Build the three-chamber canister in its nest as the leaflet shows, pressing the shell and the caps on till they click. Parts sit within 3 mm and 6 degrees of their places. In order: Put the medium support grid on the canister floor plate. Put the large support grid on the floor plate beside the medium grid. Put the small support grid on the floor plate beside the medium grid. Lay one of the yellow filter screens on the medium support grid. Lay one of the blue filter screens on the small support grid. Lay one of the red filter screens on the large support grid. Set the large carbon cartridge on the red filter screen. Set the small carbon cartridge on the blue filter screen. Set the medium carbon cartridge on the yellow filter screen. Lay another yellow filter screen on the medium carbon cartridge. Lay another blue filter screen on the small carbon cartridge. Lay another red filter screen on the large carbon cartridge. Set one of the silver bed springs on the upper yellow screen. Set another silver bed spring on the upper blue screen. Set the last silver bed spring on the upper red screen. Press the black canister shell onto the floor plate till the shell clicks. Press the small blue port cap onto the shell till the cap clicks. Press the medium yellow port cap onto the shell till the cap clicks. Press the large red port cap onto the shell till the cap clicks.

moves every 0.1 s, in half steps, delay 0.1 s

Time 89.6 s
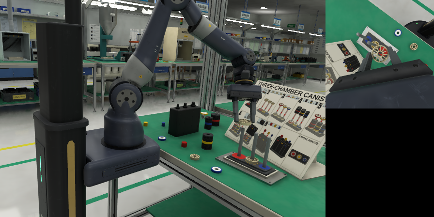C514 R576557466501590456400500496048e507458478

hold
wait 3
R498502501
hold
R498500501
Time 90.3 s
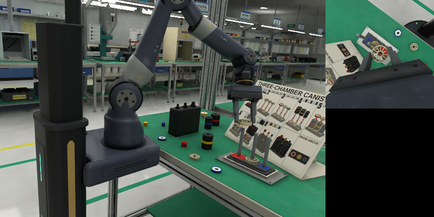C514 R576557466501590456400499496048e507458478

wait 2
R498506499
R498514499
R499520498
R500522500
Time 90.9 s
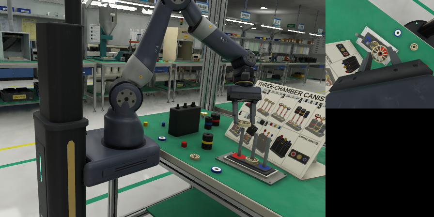C514 R576559466501590456400499496048e508458478

R500528500
R500536500
R499548498
R498560499
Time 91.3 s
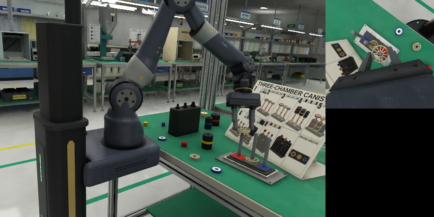C514 R576565466501590456400499496048e512460479

R498572501
R498578501
R500566500
R500548500
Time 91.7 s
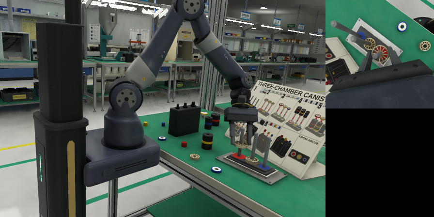C514 R576580466501590456400499496048e521465480

R498528499
R498516499
hold
hold
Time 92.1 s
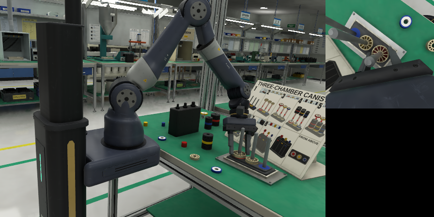C514 R576588466501590456400499496048e525468481

hold
R500500500500500500513
hold
hold
hold
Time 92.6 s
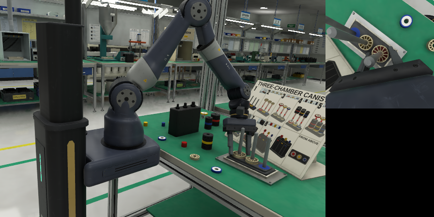C514 R576588466501590456400499496056e525468481

R498490499
R498478499
R499458498
R500436500
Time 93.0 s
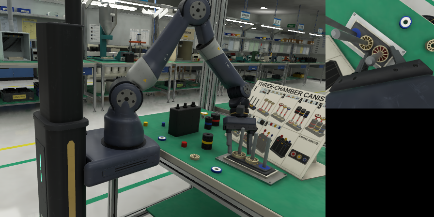C514 R576586466501590456400499496061e524467481

R498416501
R500400500
R490400503500504500500
R471412509500512500500
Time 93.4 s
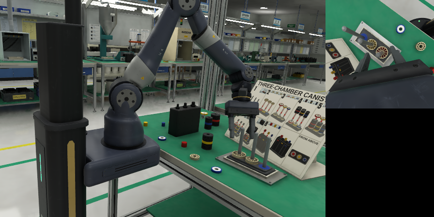C514 R576566466501590456400500496061e510459478

R452440515500520500500
R434476518500530500500
R430506517500536500491
R435522513499538502500
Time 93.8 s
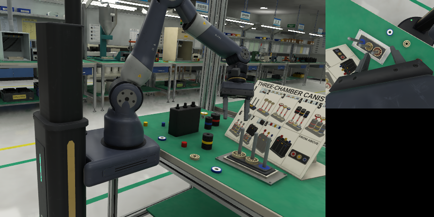C514 R566556469496590456401500511061e502456478

R441534505501538502500
R448546499500538500500
R449552497500538500500
R451552496501536502500
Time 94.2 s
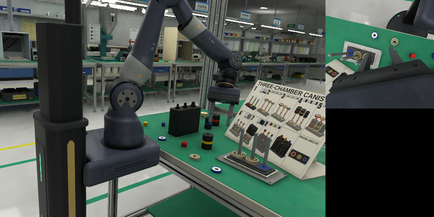C514 R553563470483590459407500538052e502455478

R453552496500536500500
R453552497500536500500
R455548497500536500500
R461542497500532500500
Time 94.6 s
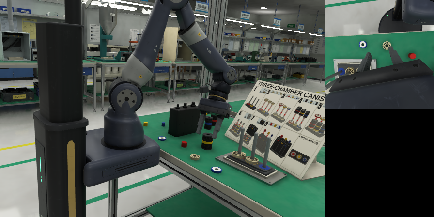C514 R543575469473590465421500562052e507457478

R470534497500524500500
R479524498502516499500
R487512500502510499500
R496504499
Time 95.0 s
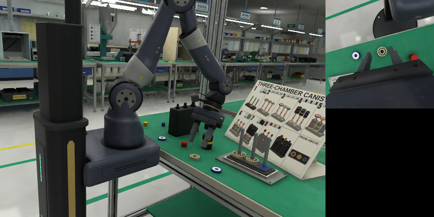C514 R536582469467590471434500575052e511459478

hold
hold
hold
R500514500
R500530500
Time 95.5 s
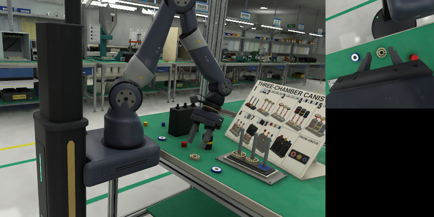C514 R536583469466590472436500577052e511459477

R500542500
R500546500
R500536500
R498524499500500500500
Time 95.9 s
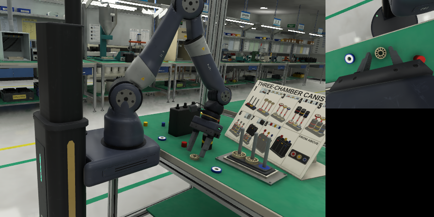C514 R536592469466590472436500577052e518463479

hold
R500502500
hold
R500500500500500500479
hold
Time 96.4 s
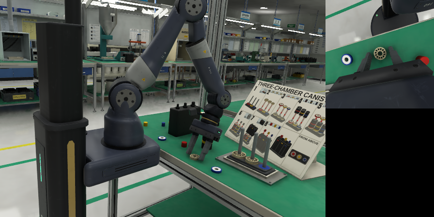C514 R536594469466590472436500577052e521465479

hold
hold
hold
hold
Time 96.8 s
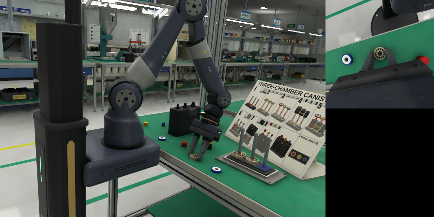C514 R536594469466590472436500577035e521465479

R499492498500500500495
R499478498
R505462494500506500500
R517448487500514500500
R532440476500522500500
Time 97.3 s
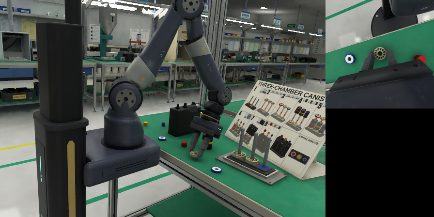C514 R536590468465590472437500578035e518463478

R542440466500530500500
R549444460500536500500
R553446461500536500500
R557448462500536500500
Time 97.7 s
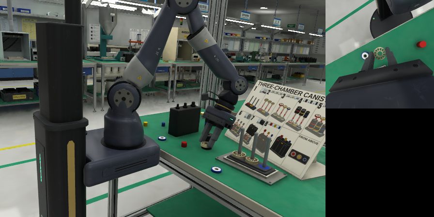C514 R545577462461590480455500589035e514460472

R560450465498536501500
R563456466498536501500
R567460465500536500500
R569464466500536500500
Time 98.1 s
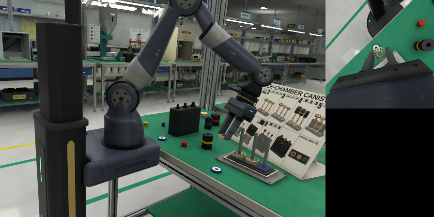C514 R558566455457590491481500598035e517463466

R572466470500536500500
R573472478500536500500
R575478486500536500500
R574486494500534500500
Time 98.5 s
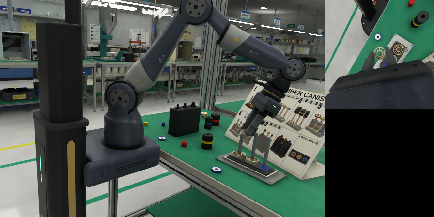C514 R574559448456590504508500600035e526469460

R569494500500530500500
R554498505499524498500
R537500505499516498500
R520500502500510500500
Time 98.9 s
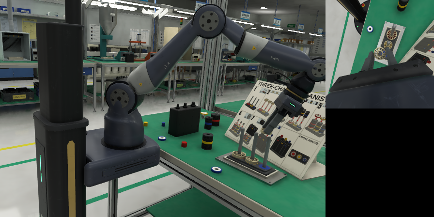C514 R589557448457589513530500595035e535478457

R507500502
hold
hold
hold
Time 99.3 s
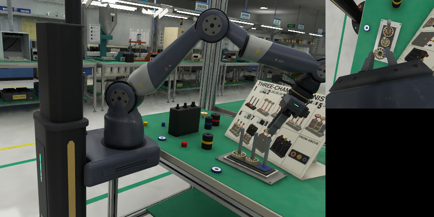C514 R591557448458589515534500594035e537480456

R498506501
R498514499
R498518499
R498522501
